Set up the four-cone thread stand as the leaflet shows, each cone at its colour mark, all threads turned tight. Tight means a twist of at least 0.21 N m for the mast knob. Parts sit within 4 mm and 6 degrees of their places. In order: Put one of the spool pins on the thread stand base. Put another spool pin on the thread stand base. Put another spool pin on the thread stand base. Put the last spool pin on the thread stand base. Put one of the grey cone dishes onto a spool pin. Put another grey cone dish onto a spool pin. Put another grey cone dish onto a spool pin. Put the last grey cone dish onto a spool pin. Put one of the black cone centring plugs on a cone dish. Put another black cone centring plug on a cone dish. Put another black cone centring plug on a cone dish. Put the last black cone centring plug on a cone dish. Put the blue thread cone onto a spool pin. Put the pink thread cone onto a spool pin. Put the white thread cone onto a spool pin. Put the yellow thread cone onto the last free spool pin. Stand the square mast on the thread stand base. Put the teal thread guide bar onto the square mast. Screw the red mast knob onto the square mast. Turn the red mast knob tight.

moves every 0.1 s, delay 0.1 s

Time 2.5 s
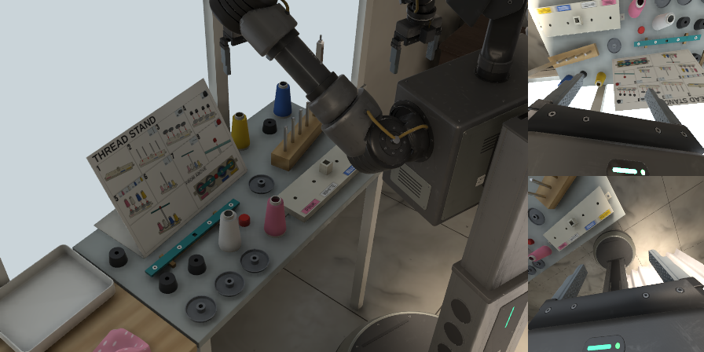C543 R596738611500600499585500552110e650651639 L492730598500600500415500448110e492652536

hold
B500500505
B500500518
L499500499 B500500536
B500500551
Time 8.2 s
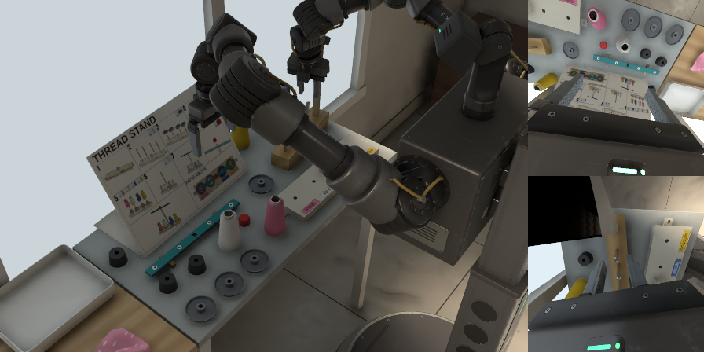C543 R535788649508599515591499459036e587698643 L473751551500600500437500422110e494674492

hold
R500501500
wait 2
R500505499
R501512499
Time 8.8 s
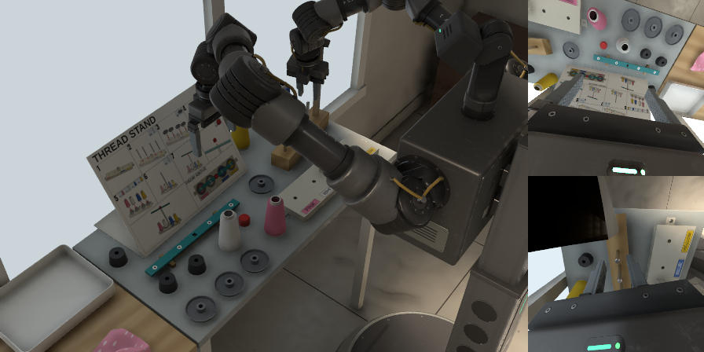C543 R534790649507598516591500458036e587699643 L473751550500600500437500422110e494674492

R501522499
R500529499
R500529499
R500524500
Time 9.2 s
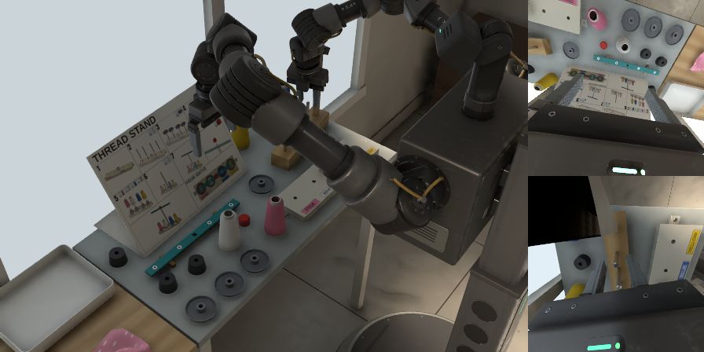C543 R535798649507598516591500459036e585704644 L473751550500600500437500422110e494674492

R500515500
R500509500
hold
hold
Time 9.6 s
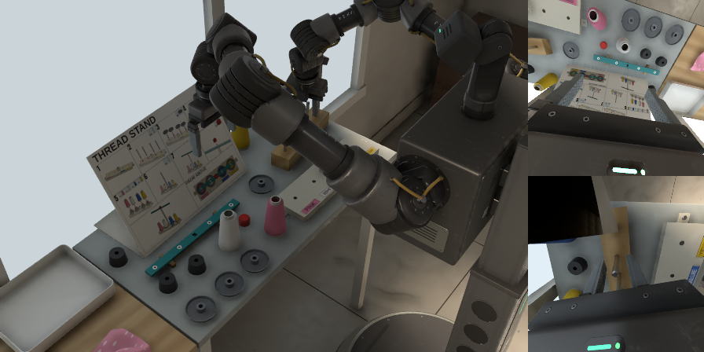C543 R535805649507598516591500458036e584709644 L473751551500600500437500422110e494674492

hold
R501500499500501500464
hold
R500500500500500500500
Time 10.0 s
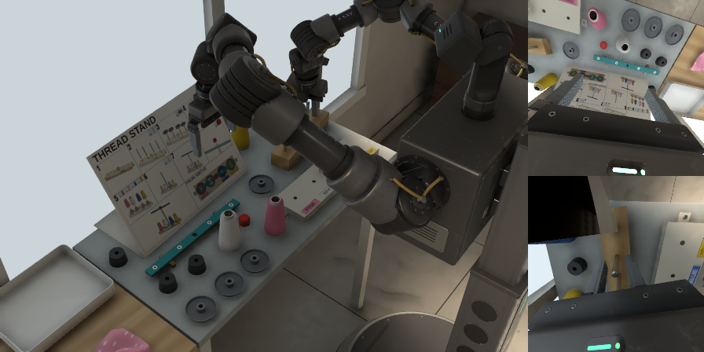C543 R535805649507598516591500458025e584709645 L473751550500600500437500422110e494674492

hold
hold
hold
R500496500
R501490500
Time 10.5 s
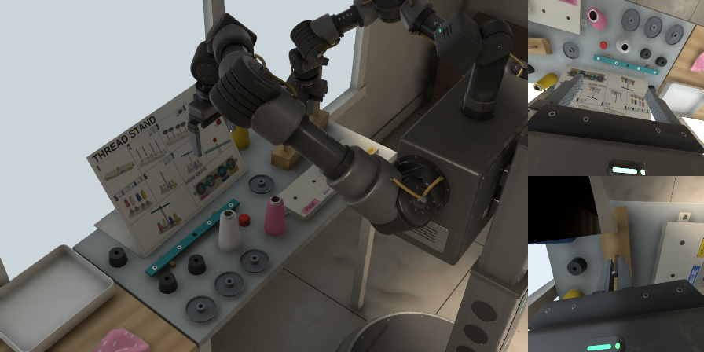C543 R535805649508598516591500458009e584709644 L473751550500600500437500422110e494674492

R501478500
R501466500
R503463498
R509470495
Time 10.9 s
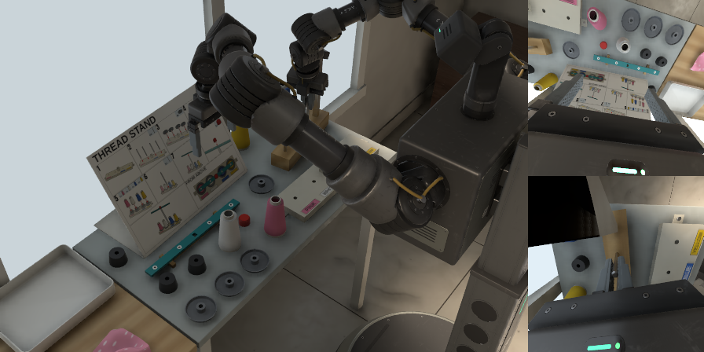C543 R535798649507598516591500458009e586704644 L473751551500600500437500422110e494674492

R518484490
R530496485
R541505480e525492517
R549508475
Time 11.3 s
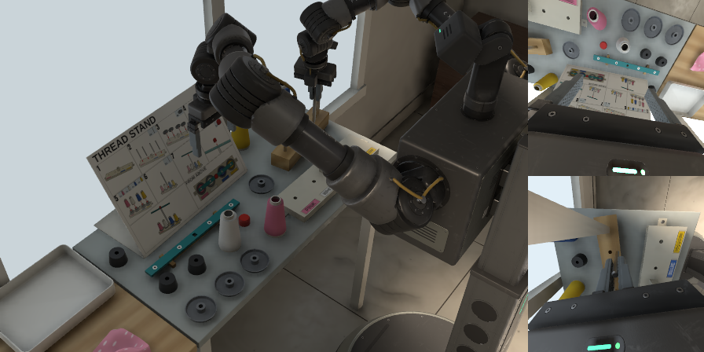C543 R541790645507598516591500458009e591698647 L473751550500600500437500422110e494674492

R551509474
R549508474e520490509
R541510479e513490504
R529512485
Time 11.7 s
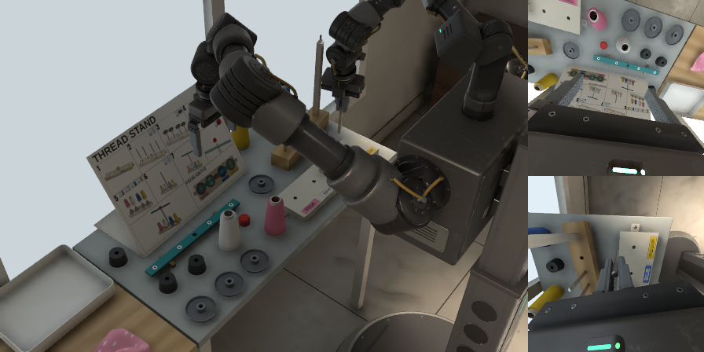C543 R561793636507598516591501458009e601695653 L473751551500600500437500422110e494674492

R517512491
R507510496
R502507499
hold
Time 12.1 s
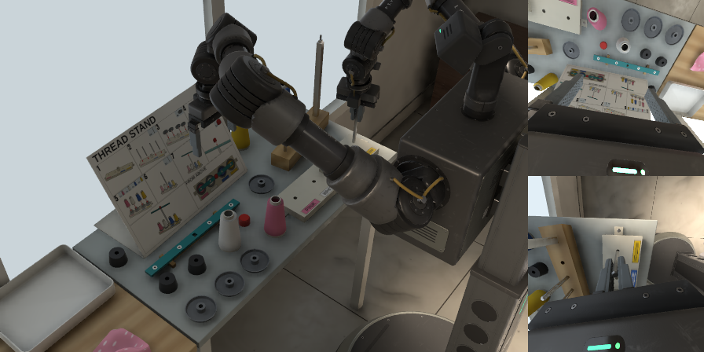C543 R569798631508598516591500458009e602696654 L473751551500600500437500422110e494674492

hold
hold
hold
hold
R500503499
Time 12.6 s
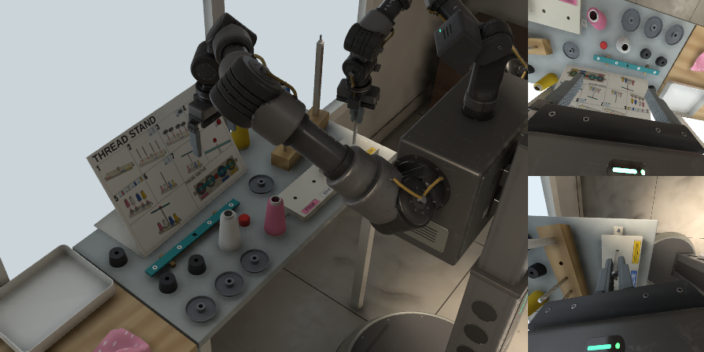C543 R569799631508598516591500458009e602696654 L473751551500600500437500422110e494674492

R499507499
R499510499
R500511500
R500511500
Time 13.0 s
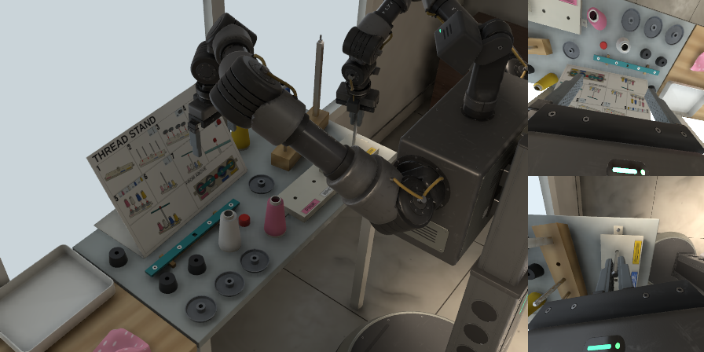C543 R569802631508598516591499458009e601698654 L473751550500600500437500422110e494674492

R500511499
R500509499
R499507499
hold
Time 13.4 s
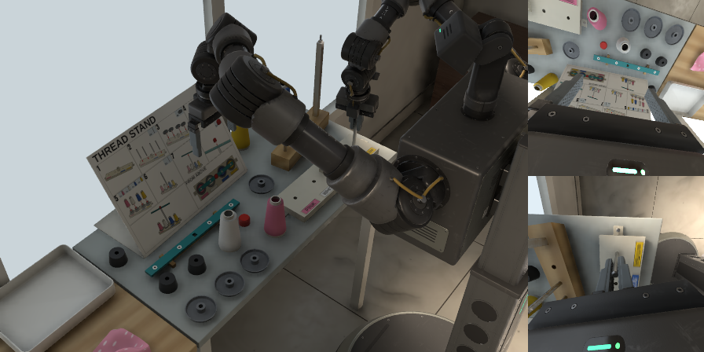C543 R569806631508598516591500458009e599702654 L473751551500600500437500422110e494674492

hold
R500503500499500501500
hold
hold
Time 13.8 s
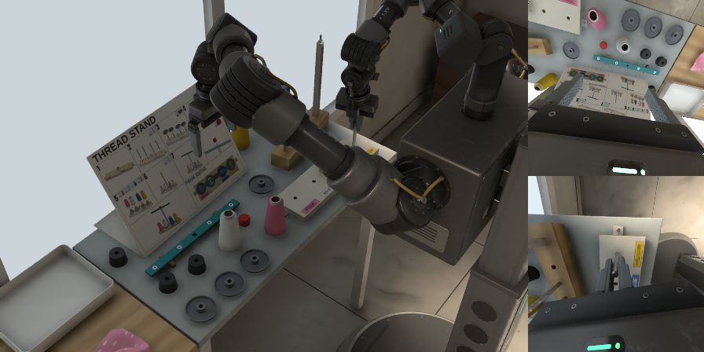C543 R569806631508598516591500458009e599702654 L473751550500600500437500422110e494674492

R500503499500500501527
hold
R499503500
R499503500499500500500
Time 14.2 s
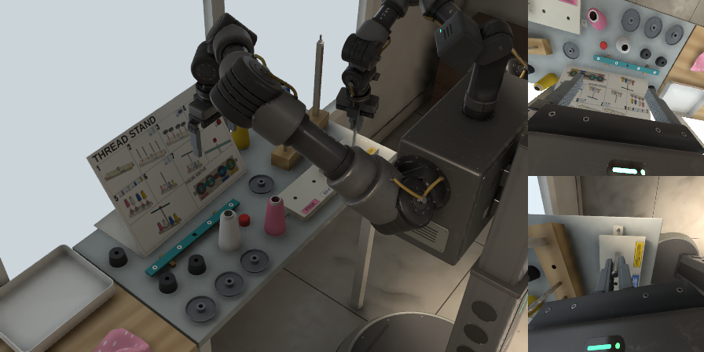C543 R569806631507598517591500458009e599702654 L473751550500600500437500422110e494674492

hold
hold
R501496500
R500491500
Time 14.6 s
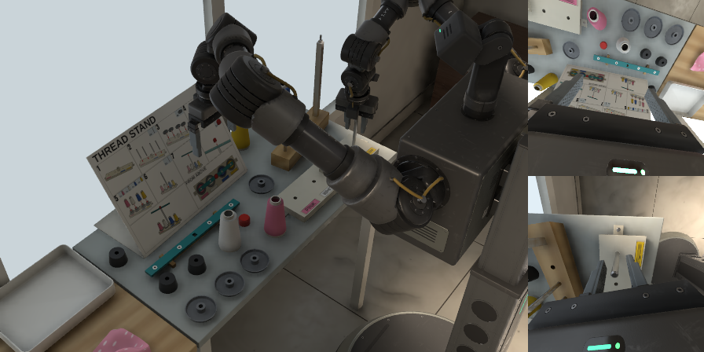C543 R569806631507598516591500458036e599703654 L473751550500600500437500422110e494674492

R499480500
R496468500
R490461502e508471491
R481463504e503473488
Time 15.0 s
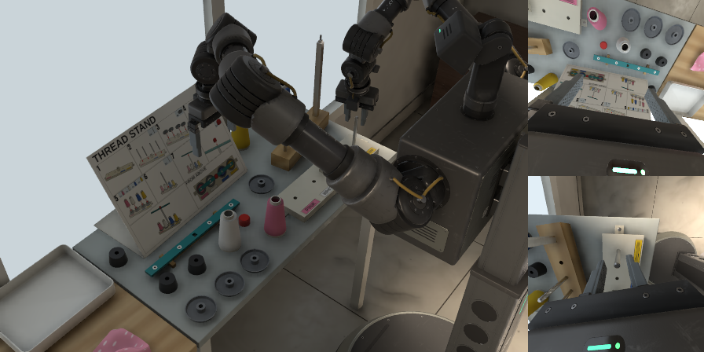C543 R568797631507598516591500458036e601697654 L473751551500600500437500422110e494674492

R469471506e494480485
R458481509
R450490511
R447496511
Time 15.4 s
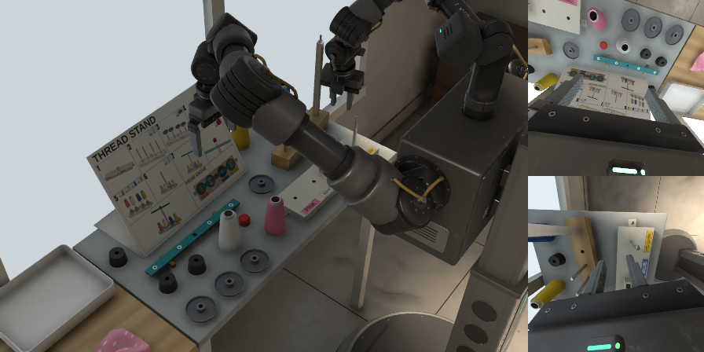C543 R554787634507598516591500458036e599689648 L473751550500600500437500422110e494674492

R449499510
R452500509
R461502508
R473507506
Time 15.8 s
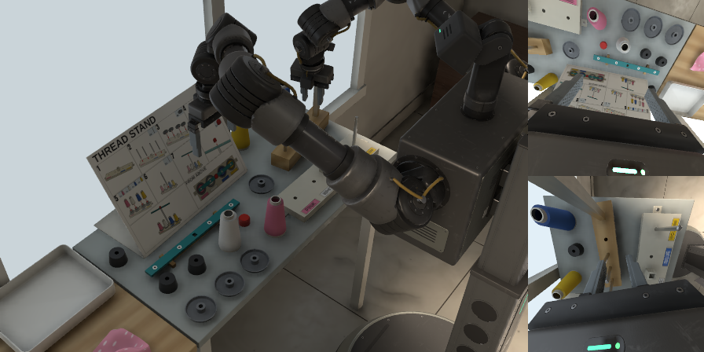C543 R535786638508598515591499458036e587693639 L473751550500600500437500422110e494674492

R485510504
R494510501
R499506500
R500502500
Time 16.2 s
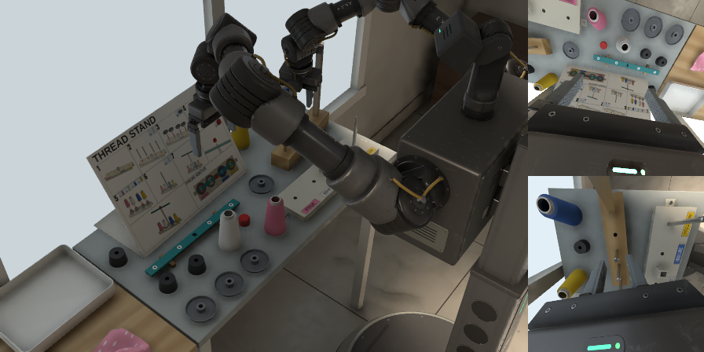C543 R529789639508598516591500458036e581697635 L473751551500600500437500422110e494674492

hold
hold
R500506500
R500513500
R500522501
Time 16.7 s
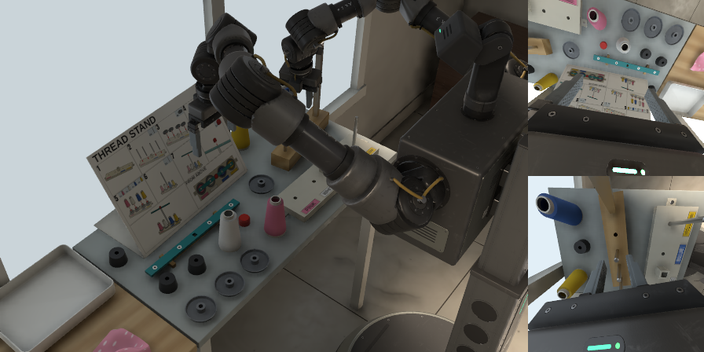C543 R529790639507598516591500458036e581697635 L473751550500600500437500422110e494674492

R500528501
R500528500
R500524500
R501515500
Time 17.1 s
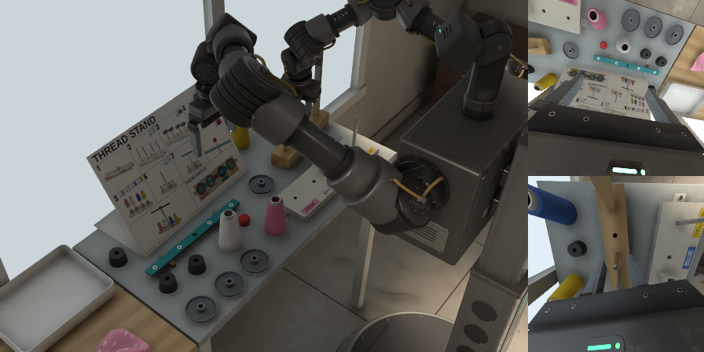C543 R529799639507598516591500458036e579704636 L473751550500600500437500422110e494674492

R501509500
hold
hold
hold
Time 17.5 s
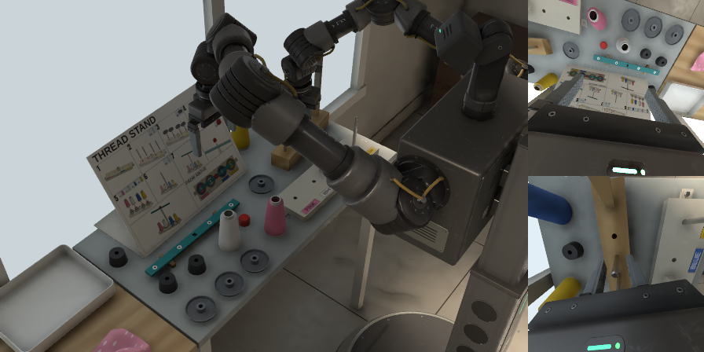C543 R529805639507598516591500458036e578707637 L473751550500600500437500422110e494674492

R500500499500500500464
hold
hold
hold
hold
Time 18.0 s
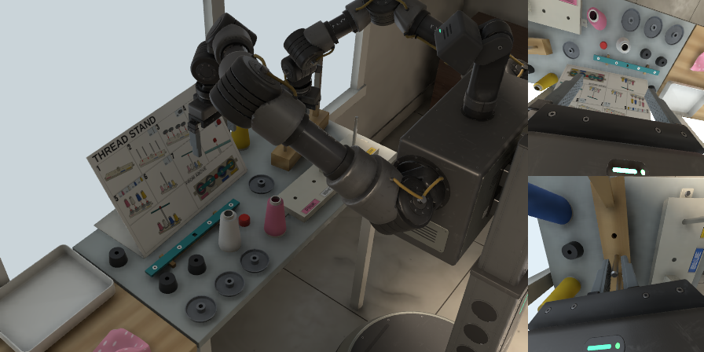C543 R529805639507598516591500458019e578707637 L473751550500600500437500422110e494674492

hold
R500496500
R500490500
R500479500
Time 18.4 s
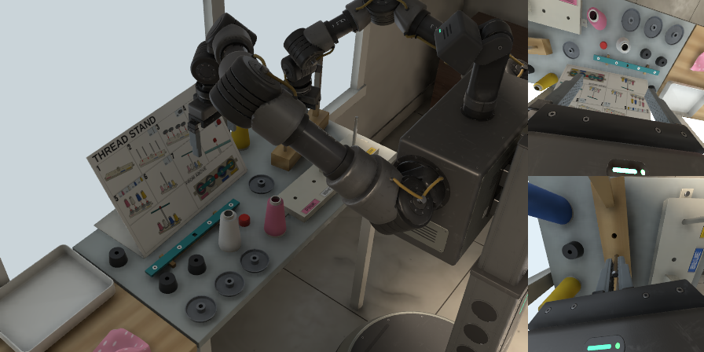C543 R529804639507598516591500458009e578707637 L473751551500600500437500422110e494674492

R501467500
R503463498
R506470495
R514483487
